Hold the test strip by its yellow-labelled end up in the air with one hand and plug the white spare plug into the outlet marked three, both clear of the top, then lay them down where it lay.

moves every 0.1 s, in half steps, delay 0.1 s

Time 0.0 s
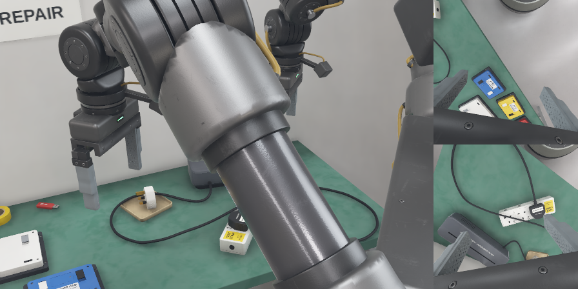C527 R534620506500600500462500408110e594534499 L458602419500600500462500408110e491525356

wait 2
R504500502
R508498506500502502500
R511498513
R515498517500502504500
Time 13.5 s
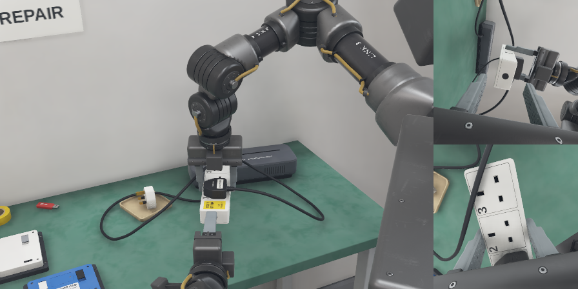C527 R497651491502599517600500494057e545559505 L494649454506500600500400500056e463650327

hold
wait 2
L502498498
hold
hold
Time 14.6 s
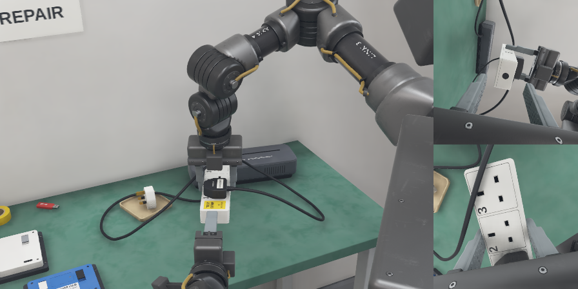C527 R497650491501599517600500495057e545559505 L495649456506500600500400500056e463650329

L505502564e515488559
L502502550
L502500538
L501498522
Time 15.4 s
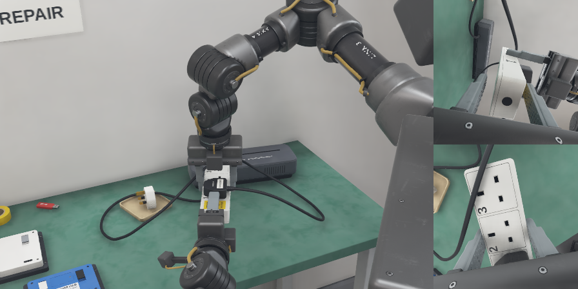C527 R497651492501599517600500495057e545559505 L495649472506500600500400500056e468648343

hold
L500500498500502498460
L500500498500502498460
L500498500500500500460
L500498500500500502460
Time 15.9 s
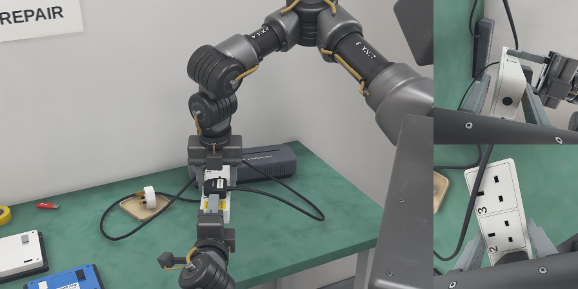C527 R497651492501599517600500495057e545559505 L495649472506500600499400500039e468648343

L500500498500500500468
L500500498500500500500
hold
hold
hold
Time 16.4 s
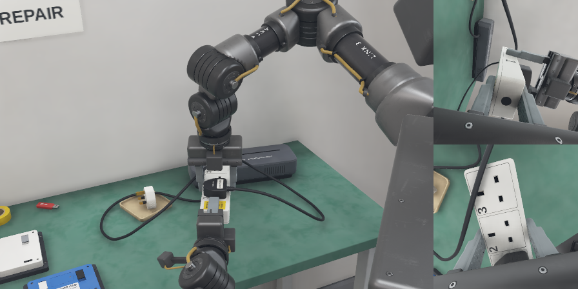C527 R497651492501599517600500495057e545559505 L495649472506500600499400500032e468648343

R502500498500500500540
R500500498500500500540
R500498500500500500540
R500498500500500500527
L502496500
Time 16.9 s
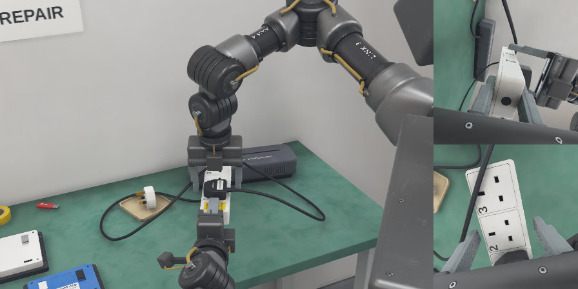C527 R497651492501599517600500494087e545559505 L495650472506501600500400501032e468648343

hold
R502500508
R501502524
R500504542
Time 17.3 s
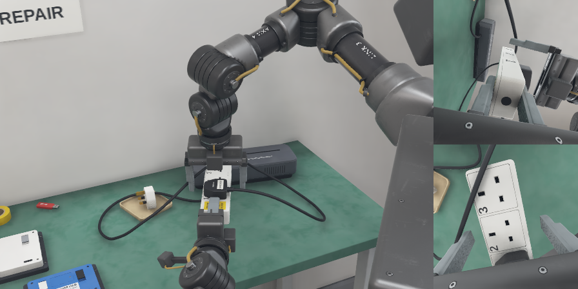C527 R497651492501599517600500494100e546559505 L495650472506501600500400501032e468648343

R502504552 L500498500
R502502554
R502500548e516502507
R503498534e512498505
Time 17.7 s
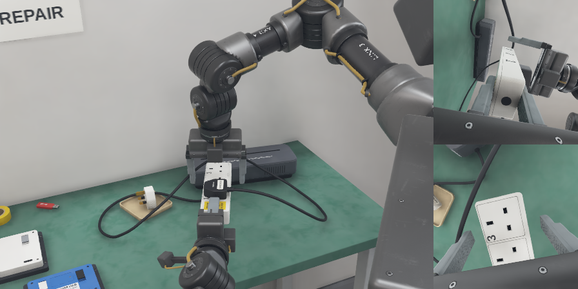C527 R497651502501599516600500494100e550561508 L495649472506501600500400501032e468648343

R501498516
hold
R500500500
hold
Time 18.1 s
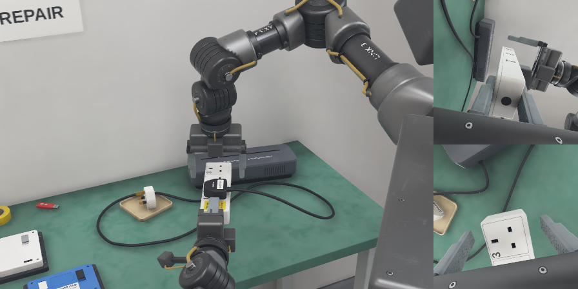C527 R497651507501599517600500494100e551561509 L495650472506501600500400501032e468648343

hold
R500490498500500500474
R498446500
R494400502500504502500e515432475 L500498500502500504500
R484396505498520508500e509430470 L502496498503500524500
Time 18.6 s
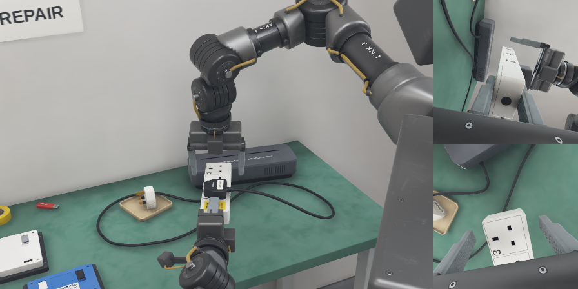C527 R497647507501599517600500495089e552559508 L495650472506501600500400501032e468648343

R472420509495538512500 L502496496504500546500
R457454518491552516500 L500498500503500558500
R445482526487558517500 L498500502503500560500
R433502529485558517500 L500498502505502560500
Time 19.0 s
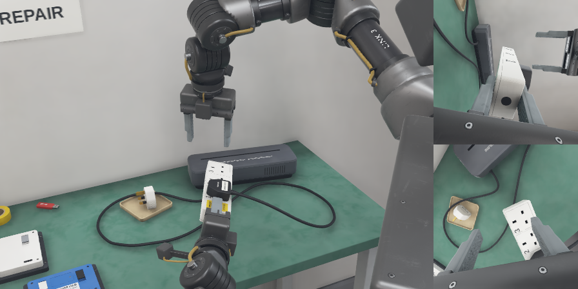C527 R491630509497599513595507470074e553549504 L496649471506501600528404500032e465644344

R423516531483560517500 L502496500505502560500
R414534534481560517500 L502496498505500560500e485466513
R410554538479560517500 L502498498503500560500
R416574536477558515500 L500500500503500558500
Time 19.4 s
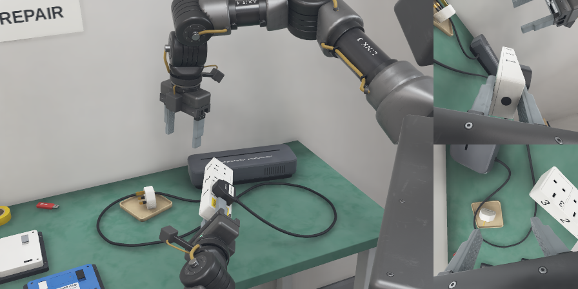C527 R475633516488599504572511431074e543556503 L496649472506501600567426497032e462638347

R425592531477556515500 L500498502503502560500
R443610522479546513500 L500498500505502560500
R463614514484534509500 L502498498505500560500
R484576507492518506500 L502498498503500560500
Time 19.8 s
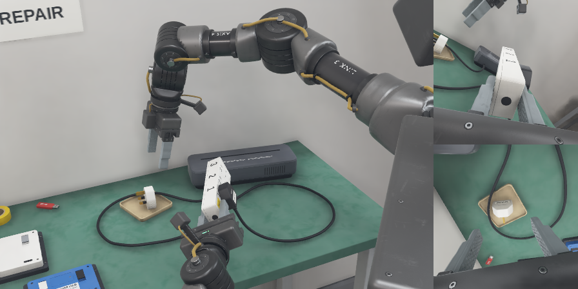C527 R459651522479597494539503408074e531574502 L496649472506502600592462495032e460631350

R496526502 L502496500504500556500
R500500498 L502496498502500536500
hold
L500500498502500502500
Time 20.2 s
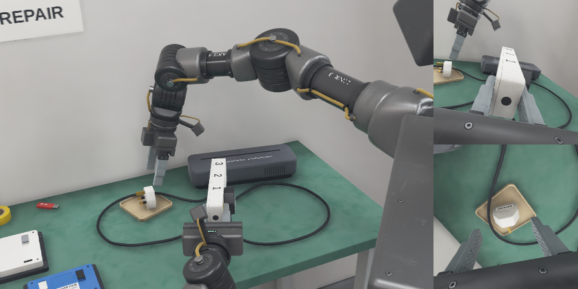C527 R457661524476597492531500405074e530581502 L496649472505503600600499495032e460627352

L498500500
hold
hold
hold
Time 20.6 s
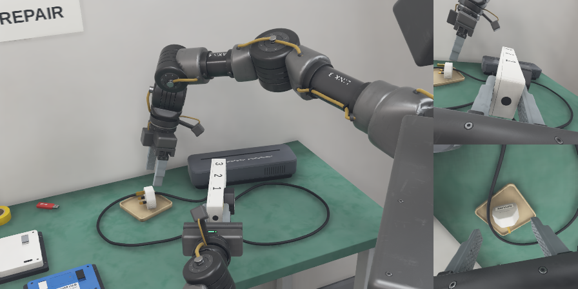C527 R457661524476597492531500405074e530581502 L496649472505502600600500495032e460627352

hold
hold
hold
R494526496500500500488
R488552493
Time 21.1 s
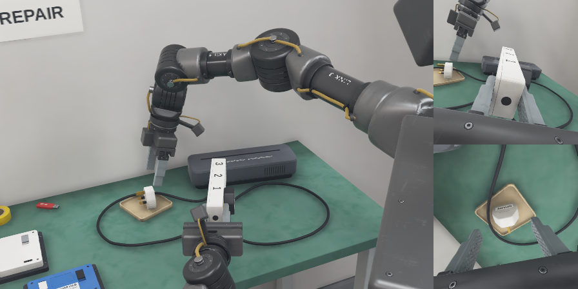C527 R457661523475597492531500405074e530581502 L496649472505502600600499495032e460627352

R486558495 L498498500
R486548497
R490536496
R494528496
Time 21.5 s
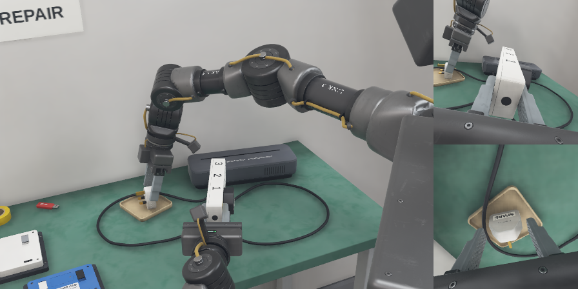C527 R454673522476597492531500405062e526589500 L496649472505502600600499495032e459627352

R496514498
hold
hold
hold
R500498500500500502460
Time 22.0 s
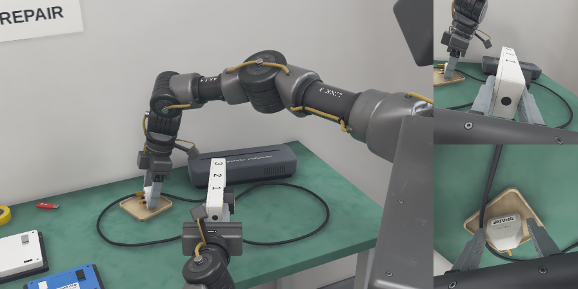C527 R454676522476597492531500405062e524591499 L496649472505502600600499495032e459627352

R500500500500500502460
R500500500500500500460
hold
R500498498500500500460 L500498498
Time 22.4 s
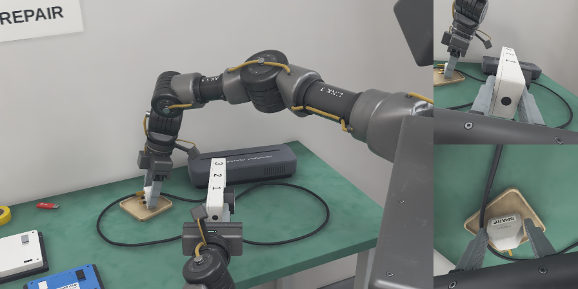C527 R454676522475596492531500405050e525592499 L496649472505502600600499495032e459627352

R502498498500500500490
R502482500500500500490
R502454498500500500490
R510420494500502500500
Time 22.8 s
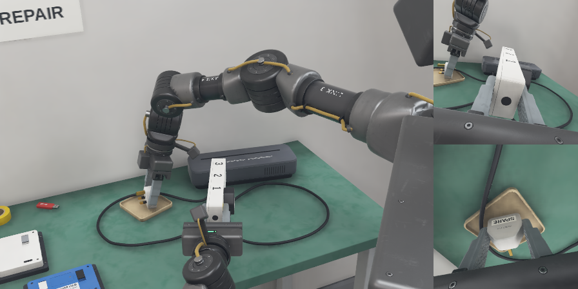C527 R454675522475597492531500405049e525591499 L496649472505502600600499495032e459627352

R524390493500504500500e541422522
R540380490500506500500
R557384484498508498500
R573394479498510498500
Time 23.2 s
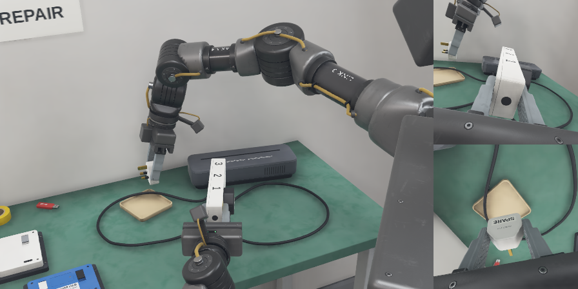C527 R458654521474596493529501404049e534577504 L496649472505502600600499495032e459627352

R585406476498512498500e597442532
R597418472498514498500e609446529
R607428469498514498500e611448521
R616444467498514498500e617460517
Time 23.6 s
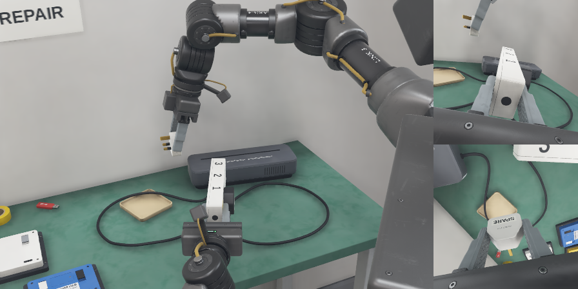C527 R475634516474596495520500402049e554564511 L496649472505502600600499495032e459627352

R622460465498516498500e617476515
R624484463498520498500e615504517
R624510463498524498500e607532517
R601548470498522498500e583550516
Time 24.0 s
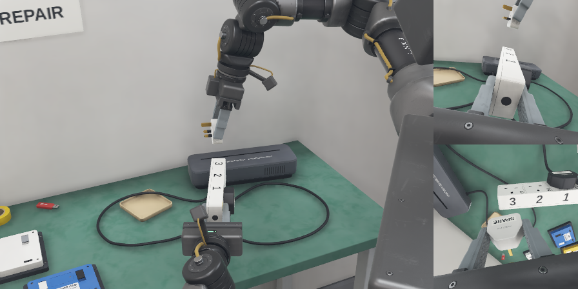C527 R500625509473596498508500400049e579560514 L496649472505502600600499495032e460626352

R563590481498516496500e549558516
R527610487498510496500e517554515
R504604494
R492572498
